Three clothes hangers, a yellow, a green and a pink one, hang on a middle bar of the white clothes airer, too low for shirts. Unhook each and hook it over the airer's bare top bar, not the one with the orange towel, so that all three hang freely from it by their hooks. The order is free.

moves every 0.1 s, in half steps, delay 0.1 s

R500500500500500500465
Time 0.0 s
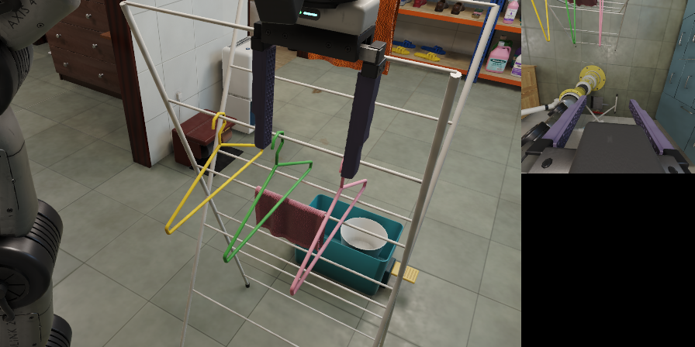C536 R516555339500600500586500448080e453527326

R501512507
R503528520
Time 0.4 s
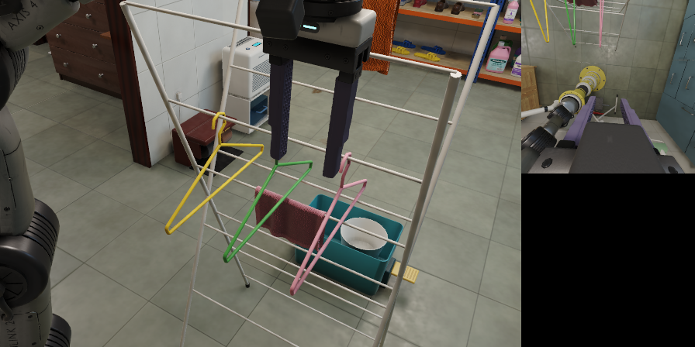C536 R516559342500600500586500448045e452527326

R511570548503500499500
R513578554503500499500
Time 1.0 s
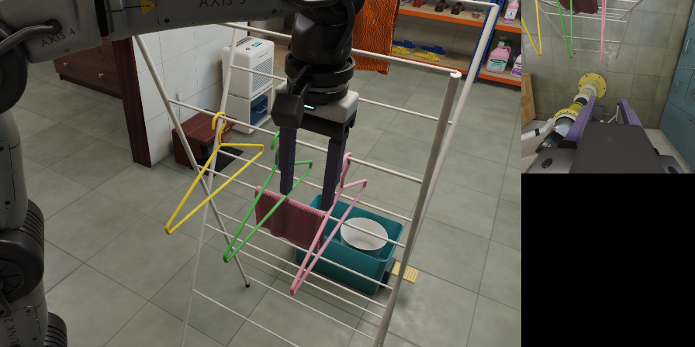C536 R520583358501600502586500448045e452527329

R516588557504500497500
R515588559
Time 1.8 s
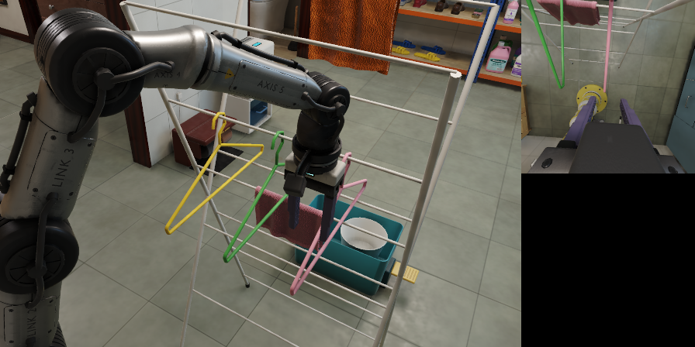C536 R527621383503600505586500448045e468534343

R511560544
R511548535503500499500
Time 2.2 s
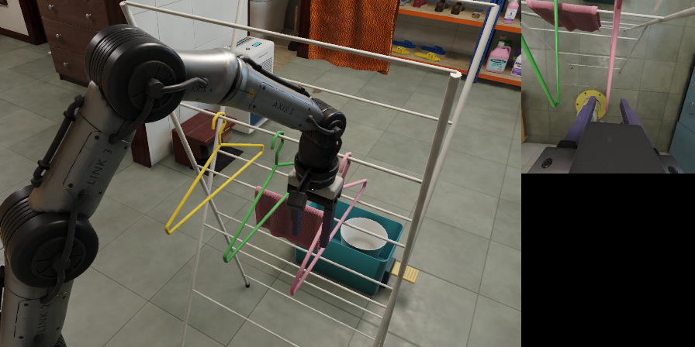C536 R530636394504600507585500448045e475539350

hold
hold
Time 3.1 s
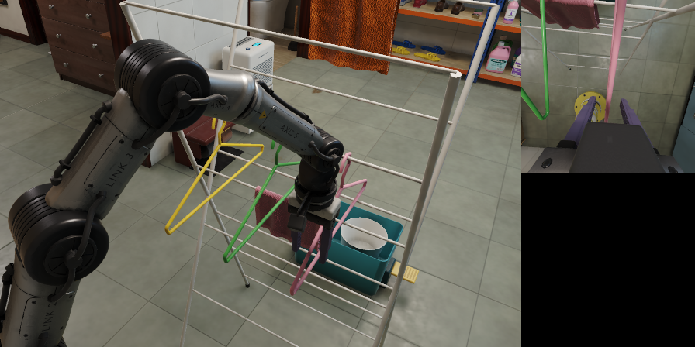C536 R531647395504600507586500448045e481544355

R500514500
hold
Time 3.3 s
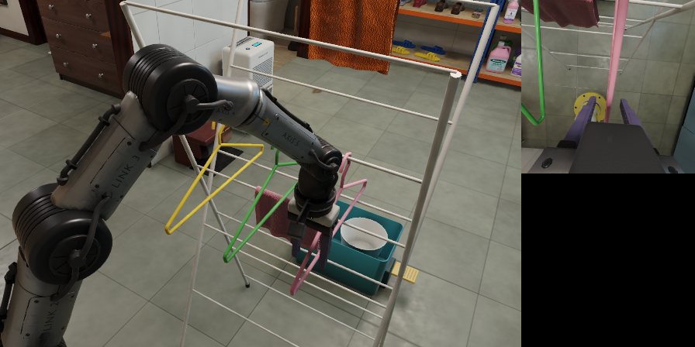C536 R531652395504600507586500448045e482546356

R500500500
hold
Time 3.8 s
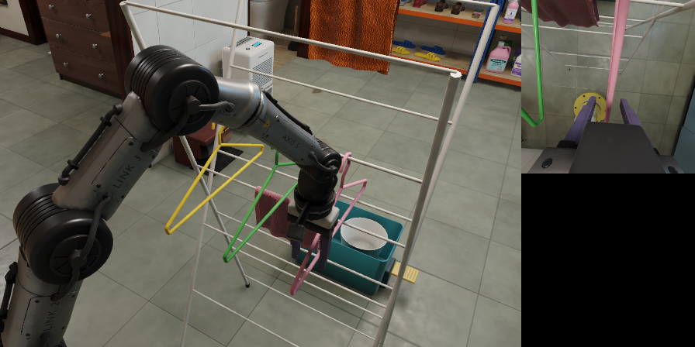C536 R531652395504600507586500448041e482546356

hold
hold
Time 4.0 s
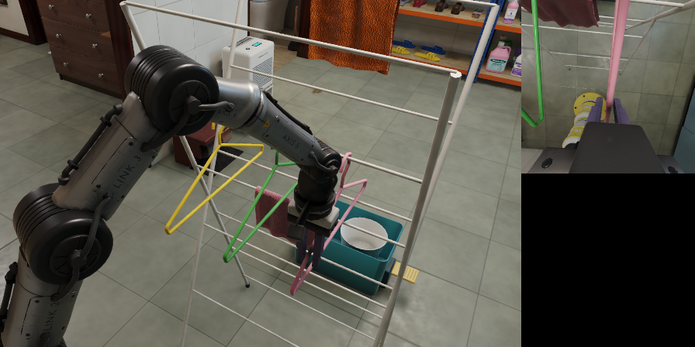C536 R531652395504600507586500448020e482546356

hold
R500498500
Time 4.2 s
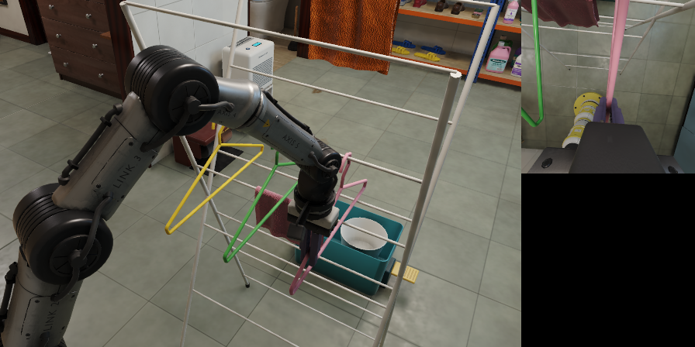C536 R531652395504600507586500448007e482546356

R500492500
R501482503501500498500
R507474513505500496500
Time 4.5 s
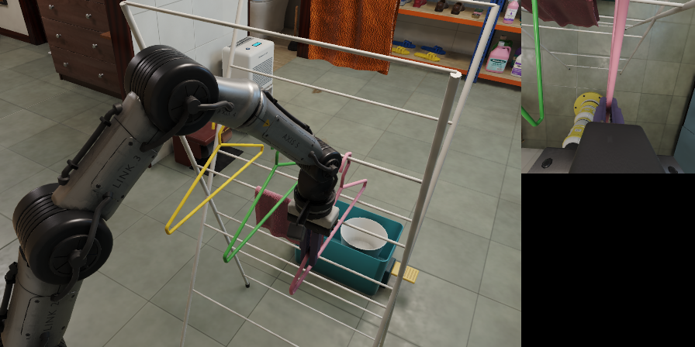C536 R531652395504600507586500448007e482546356

R513470522509500496500
R518470527509500496500
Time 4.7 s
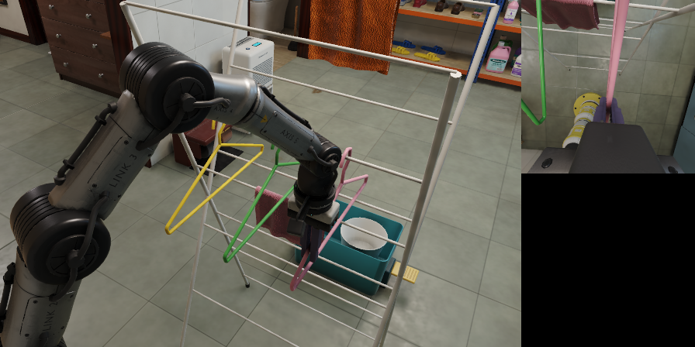C536 R532649396506599508585500448007e481545355

R520474531506500496500
R522488536504500497500
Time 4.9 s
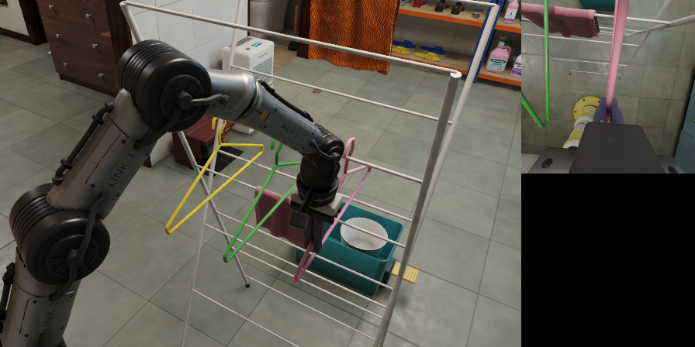C536 R533647399507599511586500448007e480544355

R523504539
R522528536503500499500
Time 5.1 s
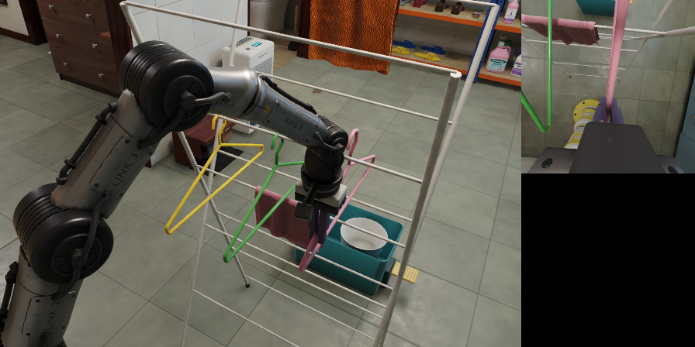C536 R535644402508599513586500448007e481545357

R517550529505500498500
R510564516509500496500
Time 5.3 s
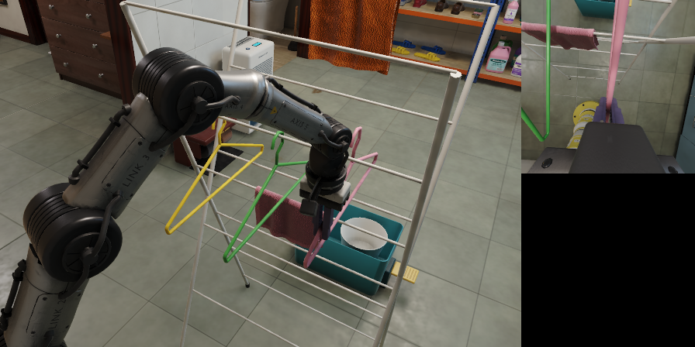C536 R538647407508599513585500448007e484548360

R504568506513500491500
R497562496516500490500
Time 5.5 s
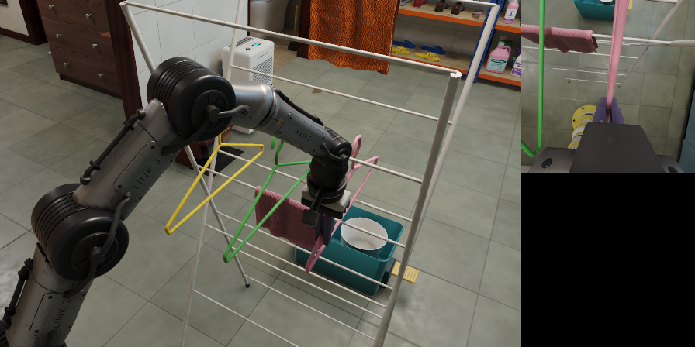C536 R540652409509598515586500448007e486551361

R494548490517500488500
R492536485516500490500
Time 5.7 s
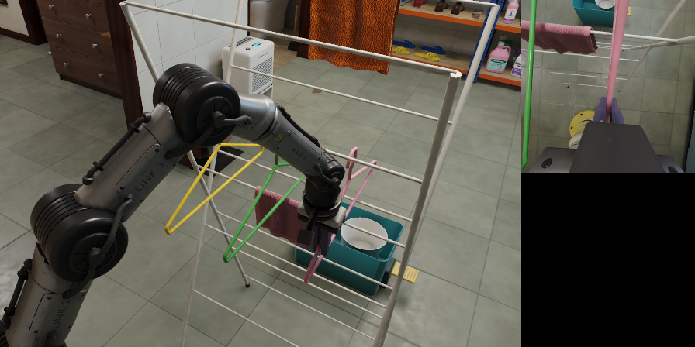C536 R540659410512597521586500448007e487553361

R489526481516500490500
R481514470513500493500
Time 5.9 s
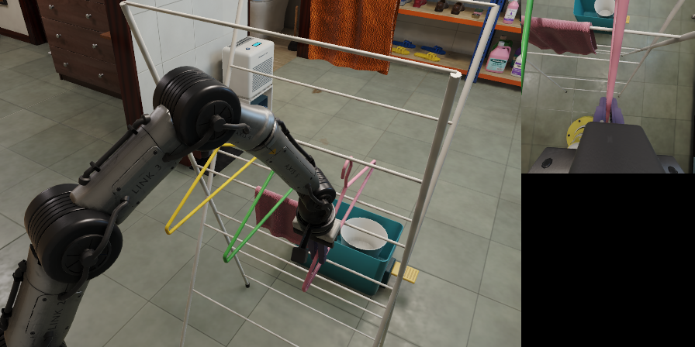C536 R539665408517594528586500448007e487553360

R473502455507500495500
R466482440e470468458
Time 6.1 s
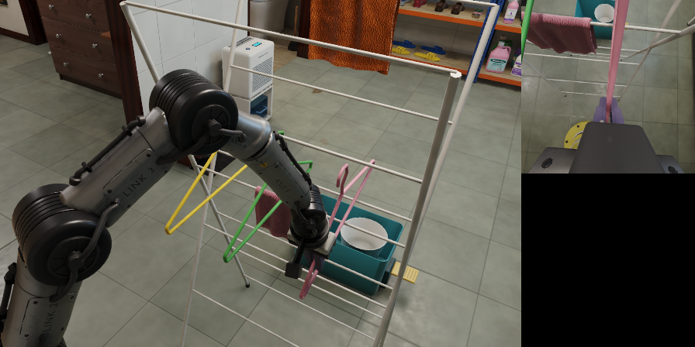C536 R537667405520592533585500448007e486553357

R457464426496500503500
R452448422493500505500
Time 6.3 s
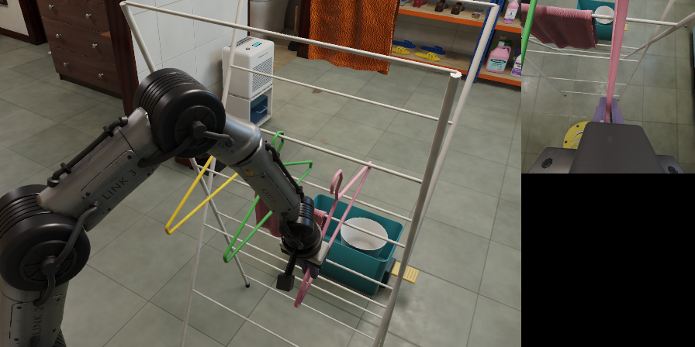C536 R534666400521591534585500448007e483550352

R452442422489500508500
R453436425484500510500
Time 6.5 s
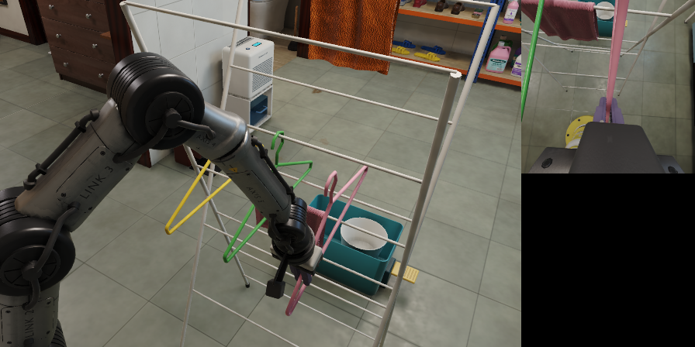C536 R528660390520593532585500448007e478544347

R453434425481500511500
R455432425481500511500
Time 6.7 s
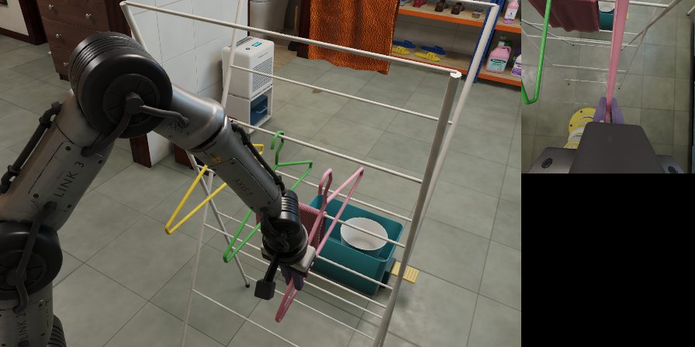C536 R523653382517595527585500448007e472537342

R458428427483500512500
R460424428483500512500
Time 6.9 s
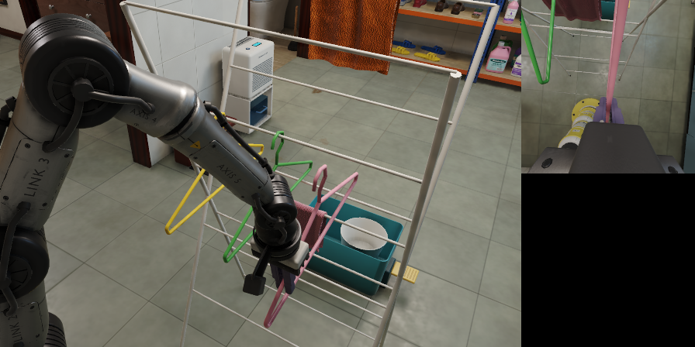C536 R518646373513597521585500448007e464533337

R459422430484500510500
R460420433485500508500
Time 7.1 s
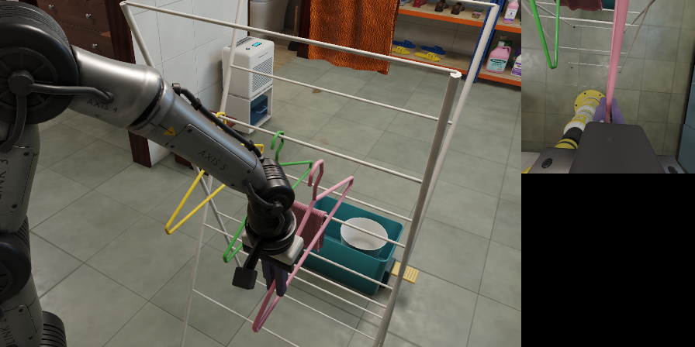C536 R513637366509598516585500448007e456529332

R464418434487500507500
R467414441491500504500
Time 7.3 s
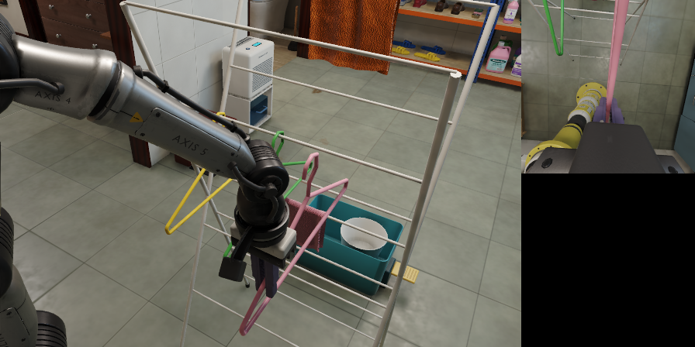C536 R509631360507599512585500448007e448527327

R471412447
R478418460501500498500
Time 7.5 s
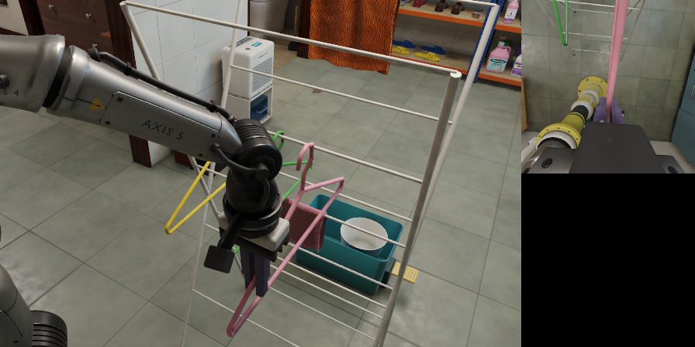C536 R505620352505600508585500448007e440526324

R486430475506500496500
R495460488506500496500
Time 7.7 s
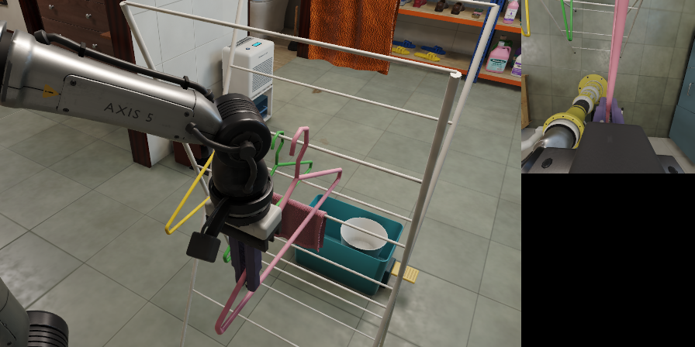C536 R502611348505599509586500448007e432526321

R499488497
R500498500
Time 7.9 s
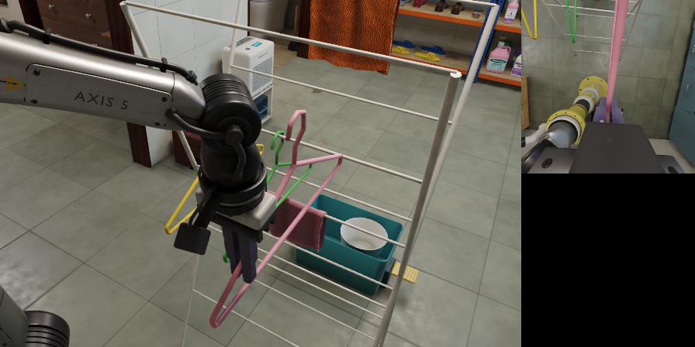C536 R501606346507599511586500448007e429527320

hold
R503498504
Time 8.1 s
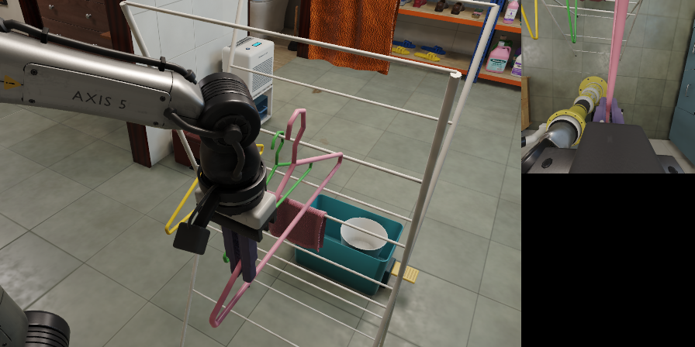C536 R501605346507599511586500448007e429527320

R515494523505500496500
R530490547510500494500
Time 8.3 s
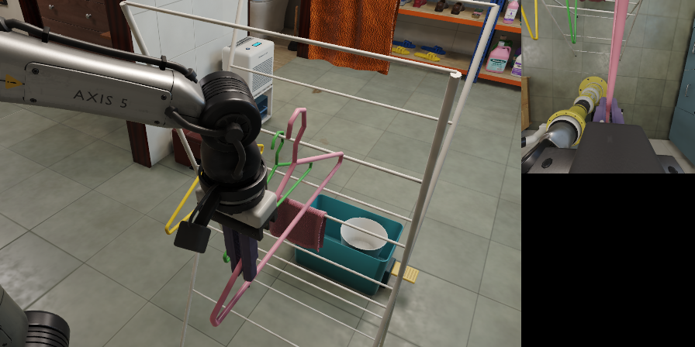C536 R502605347507599512586500448007e429526320

R543494569513500493500
R550504584515500492500
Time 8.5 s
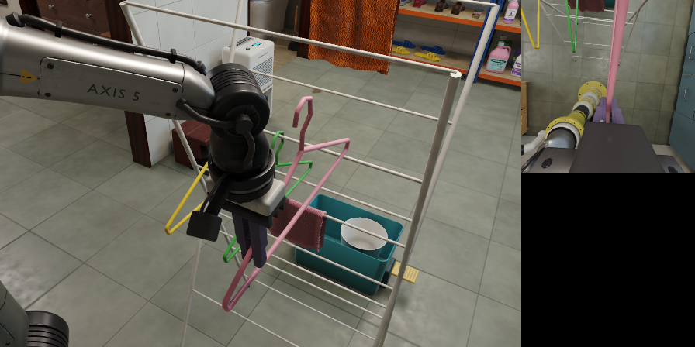C536 R506604353510598515586500448007e431526321

R554512592516500490500
R556514593516500490500
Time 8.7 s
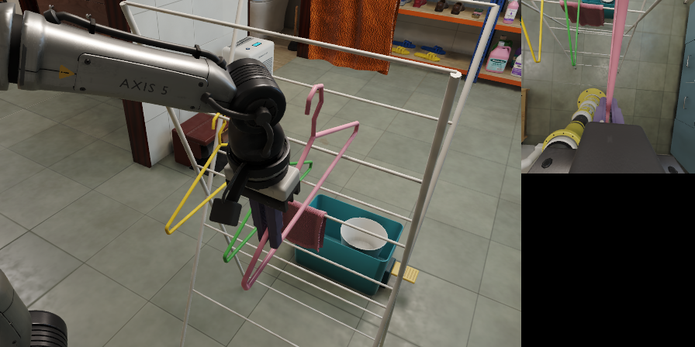C536 R511605363513597521586500448007e437526322

R553516590515500492500
R550514584513500493500
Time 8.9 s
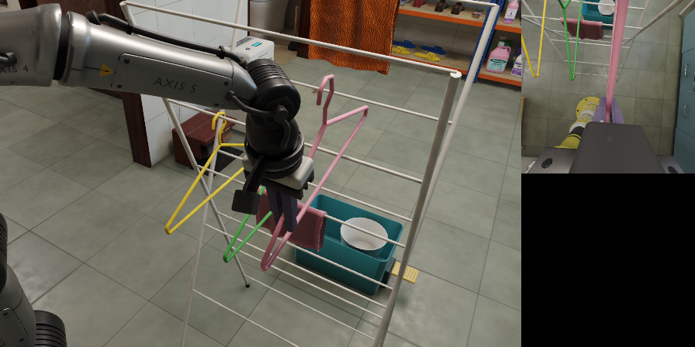C536 R518606373516595526586500448007e443526325

R542508568505500496500
R532500552497500501500
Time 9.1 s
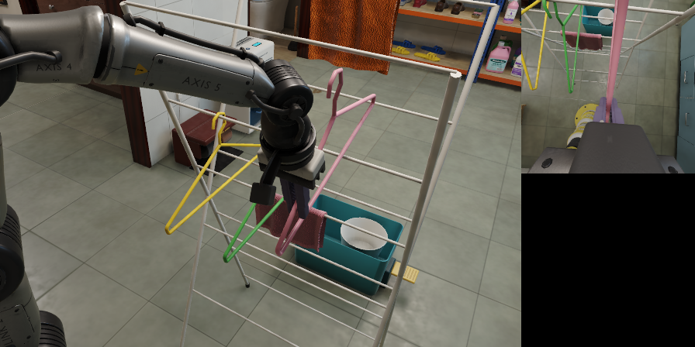C536 R523608382518594529586500448007e449527329

R522488536493500505500
R515474523487500507500
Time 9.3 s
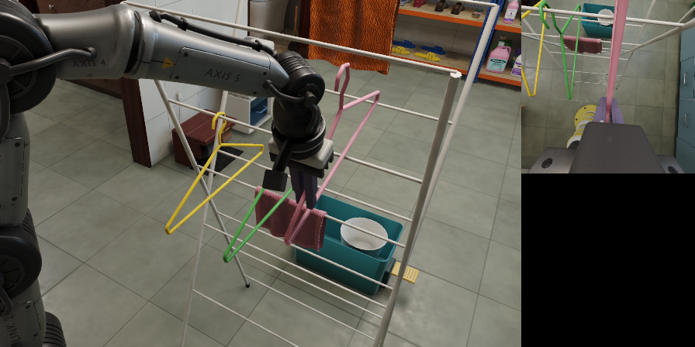C536 R526608387516595527586500448007e454528333

R511460519484500510500
R510448516483500512500
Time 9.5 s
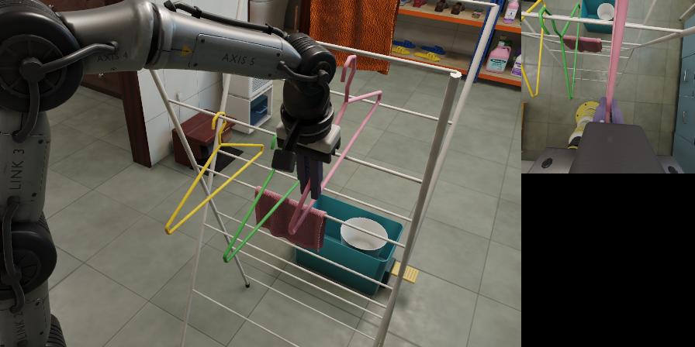C536 R527604389513597522586500448007e458529336

R505434507487500509500
R499428497490500506500
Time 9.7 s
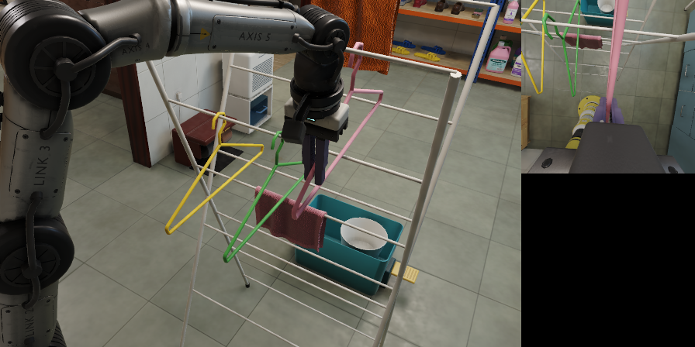C536 R528600390510598517586500448007e462531339

R491436487
R485452477500500500500
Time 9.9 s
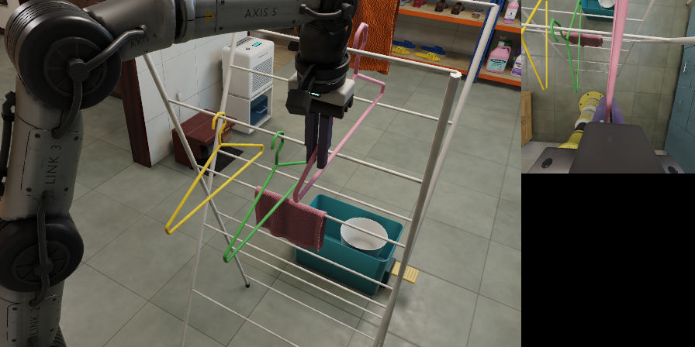C536 R528590390507599512586500448007e463531341

R482478469
R481502468
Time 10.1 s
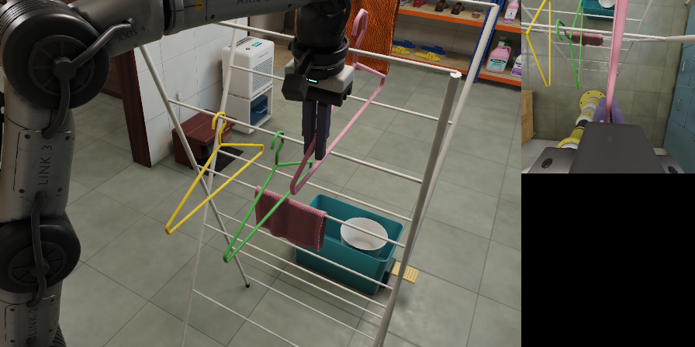C536 R526586388508599512585500448007e462530339

R481516470
R483522471496500503500
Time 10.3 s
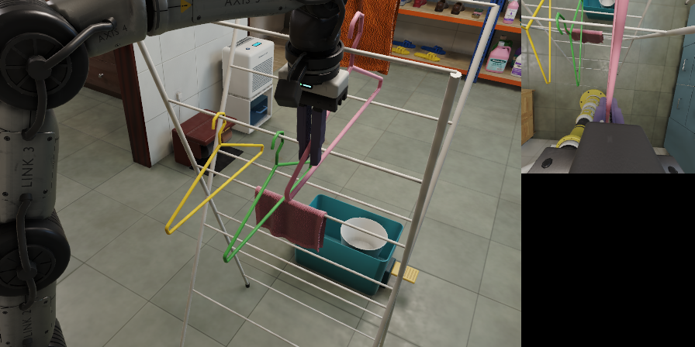C536 R524586383508599513585500448007e459529336

R484526474493500505500
R487528478491500504500
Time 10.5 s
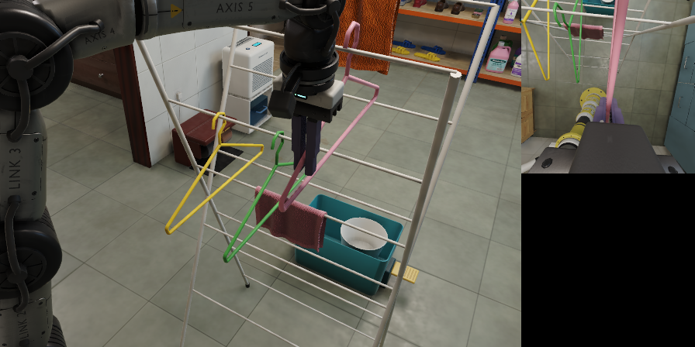C536 R522589380506599511585500448007e456528335

R491524487
R497518496497500501500
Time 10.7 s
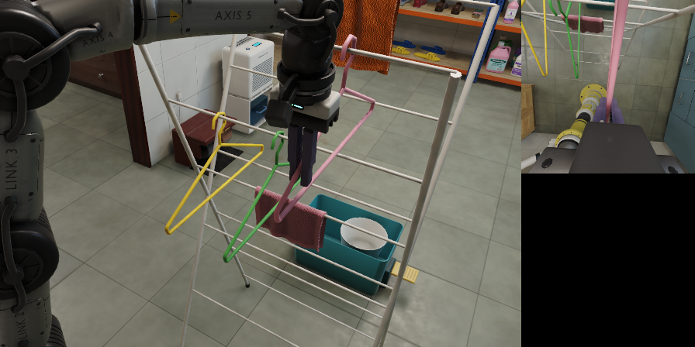C536 R521592378505600508585500448007e456528334

R500510500
hold
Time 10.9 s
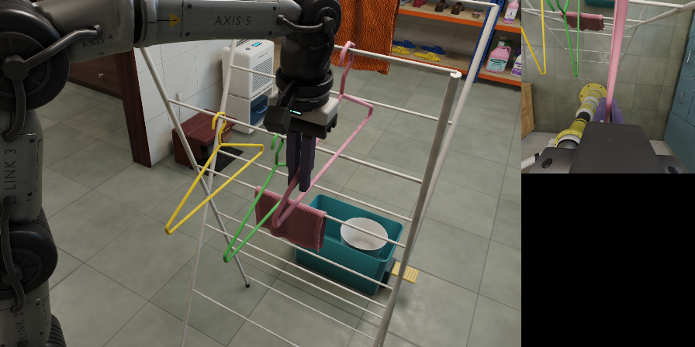C536 R520594378504600507585500448007e456528334

hold
R500500500500500500538
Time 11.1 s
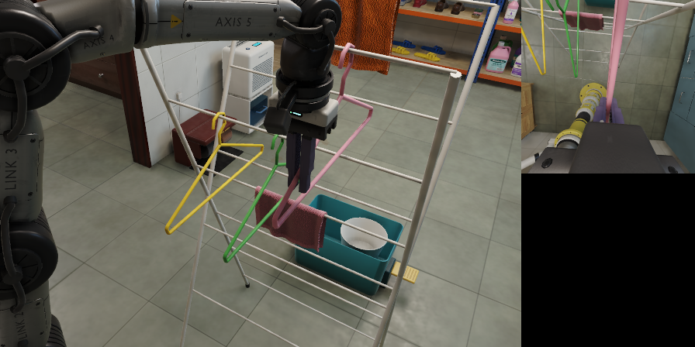C536 R520594378504600507585500448007e456528334

hold
hold
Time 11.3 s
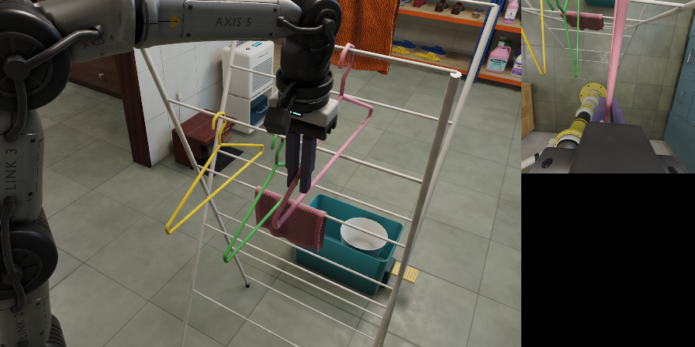C536 R520594378504600507585500448016e456528334

hold
hold
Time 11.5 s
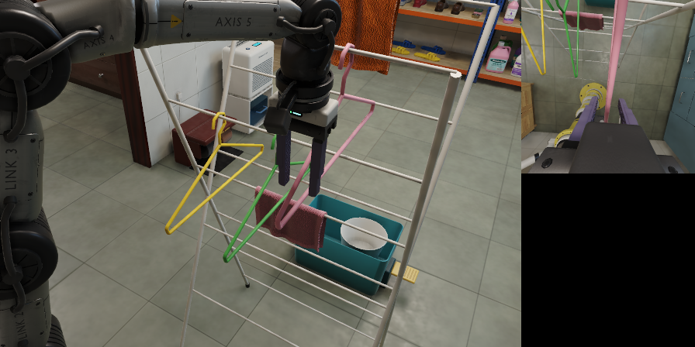C536 R520594378505600507585500448044e456528334

hold
R500496500
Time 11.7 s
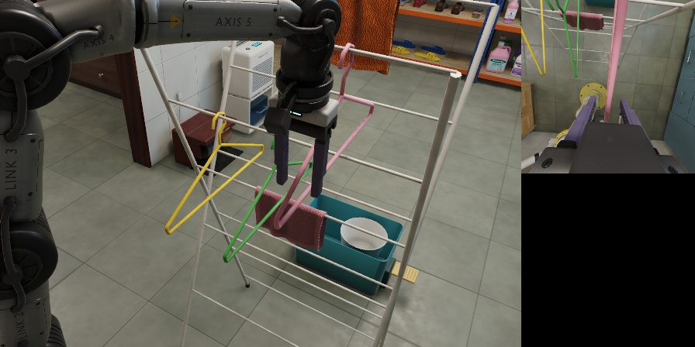C536 R520594378505600507585500448045e456528334

R501478498
R497456496
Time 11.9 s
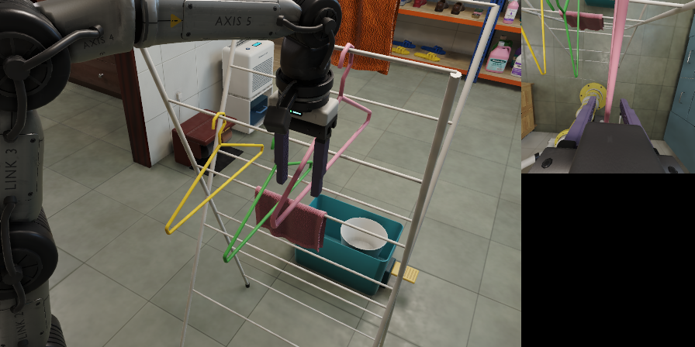C536 R520593378504600507585500448045e456528334

R482440491
R467440490
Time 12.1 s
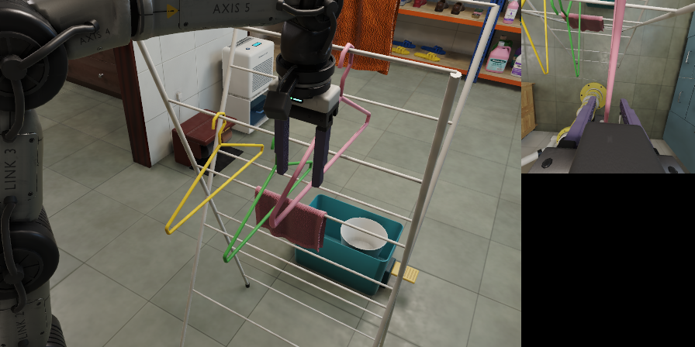C536 R520587377505600507585500448045e456528334

R453462505
R441494524
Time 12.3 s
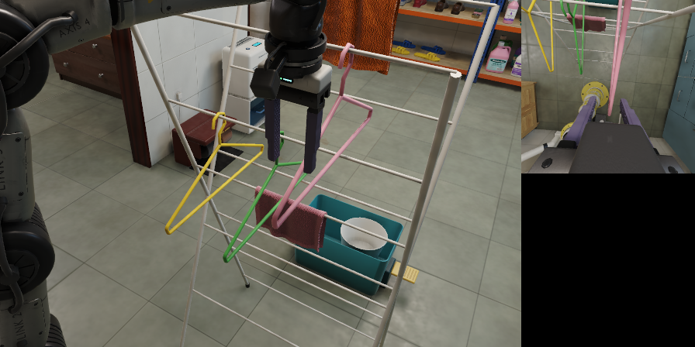C536 R515581377505600507585500448045e453527333

R441532542
R446558553
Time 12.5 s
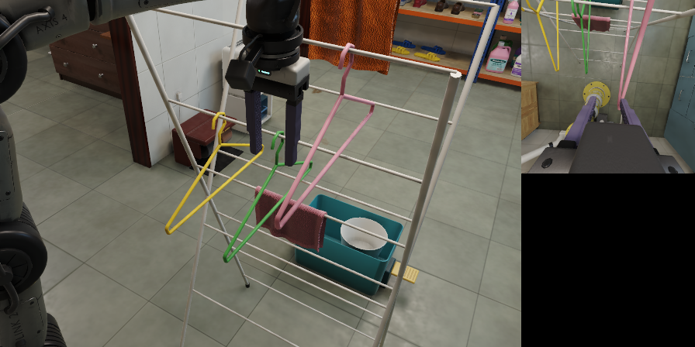C536 R509582380505600507585500448045e449527331

R456576556
R468584553
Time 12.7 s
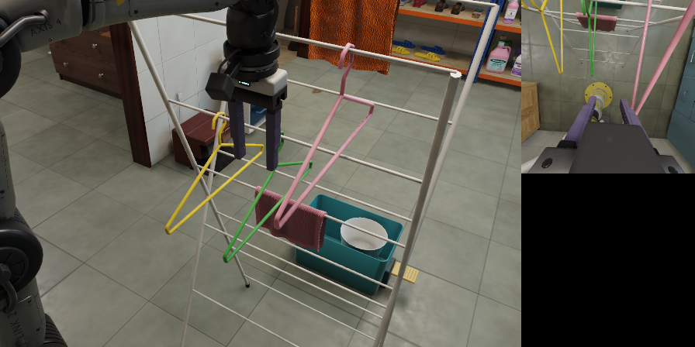C536 R504587385505600507585500448045e447527332

R480590553
R484592553
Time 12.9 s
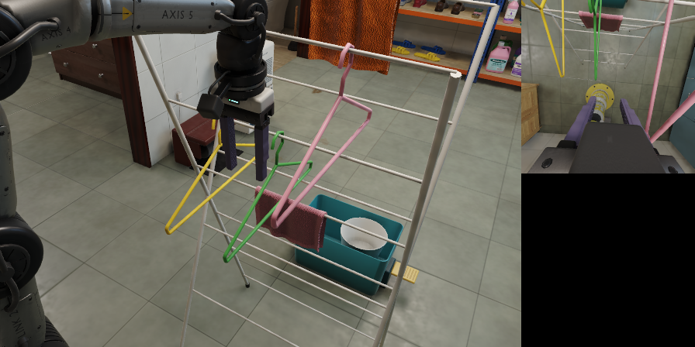C536 R500599392505600507585499448045e448527334

R489592553
R494592551
